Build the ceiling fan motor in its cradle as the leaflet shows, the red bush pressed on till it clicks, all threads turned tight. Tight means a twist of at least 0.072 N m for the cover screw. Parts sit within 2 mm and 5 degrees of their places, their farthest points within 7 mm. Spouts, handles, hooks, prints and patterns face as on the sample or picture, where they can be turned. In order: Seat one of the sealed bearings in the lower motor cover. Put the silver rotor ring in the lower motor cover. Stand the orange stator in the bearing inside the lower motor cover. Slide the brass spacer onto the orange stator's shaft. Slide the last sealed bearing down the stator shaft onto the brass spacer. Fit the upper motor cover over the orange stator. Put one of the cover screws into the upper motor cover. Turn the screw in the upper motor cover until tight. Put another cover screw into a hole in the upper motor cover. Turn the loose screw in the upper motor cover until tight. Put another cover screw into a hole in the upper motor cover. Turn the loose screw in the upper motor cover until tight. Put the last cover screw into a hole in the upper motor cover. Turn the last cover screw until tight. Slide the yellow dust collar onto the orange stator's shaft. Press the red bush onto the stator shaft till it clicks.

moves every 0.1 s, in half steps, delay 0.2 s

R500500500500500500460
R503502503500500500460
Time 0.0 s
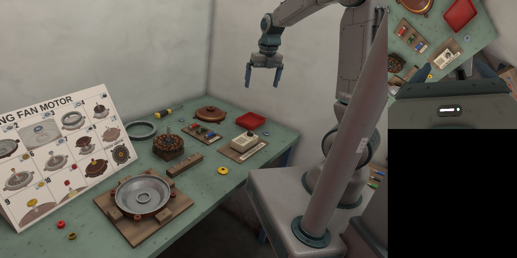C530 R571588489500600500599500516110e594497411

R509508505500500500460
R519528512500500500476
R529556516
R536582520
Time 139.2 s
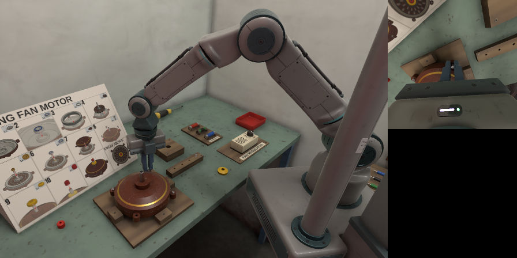C530 R468635412500600499590500544008e537526397

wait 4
R501500501501524501500
R503500503500552500500
R504500501501578499500
R504500501501592499500
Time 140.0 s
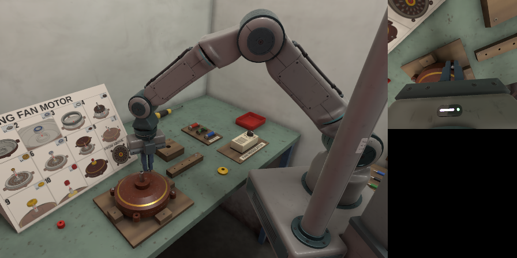C530 R468635412500600500594501534008e537526396

R506500500501598499500
R506500500500588500500
R503500500500556500500
R501500501
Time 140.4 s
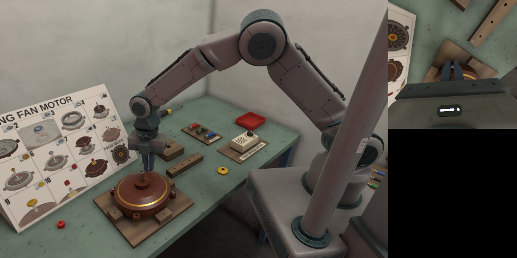C530 R469635412500600500596500472008e537526390

R500500503501504501500
hold
hold
R499500501500500500510
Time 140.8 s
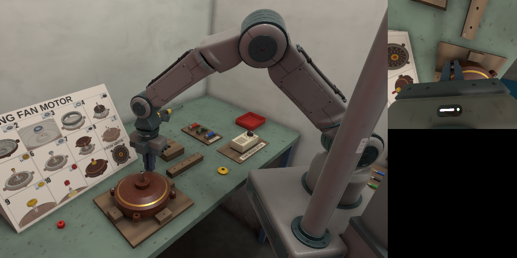C530 R470635412500600500590500456008e537526389

R499500501500500500504
R501500501500498500500
R503500503500488500500
R503500508501474499500
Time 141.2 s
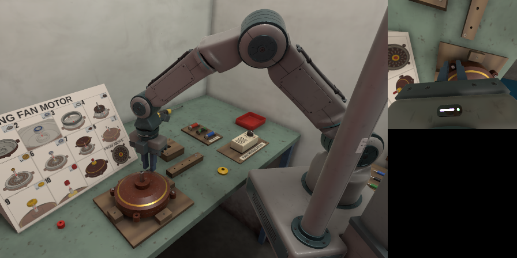C530 R469635413500600500590500456012e537526389

R502500513501446499500
R502500513500418500500
R502500513499398501500
R503500511499392501500
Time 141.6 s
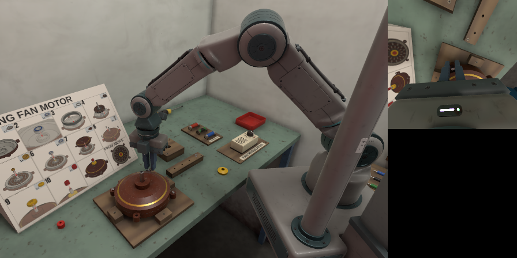C530 R470635414501600500598500481012e537526393

R500500508500390500500
R499500510500392500500
R495500509500396500500
R493500507499404501500
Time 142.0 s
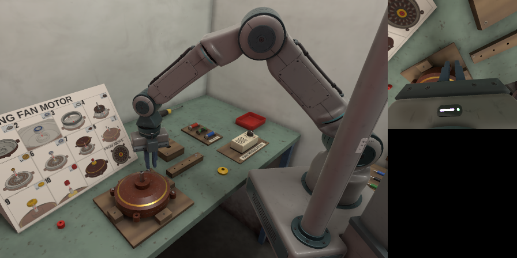C530 R470635416500600500589500545012e538525400

R490500502499420501500
R490500499500438500500
R494500497500464500500
hold
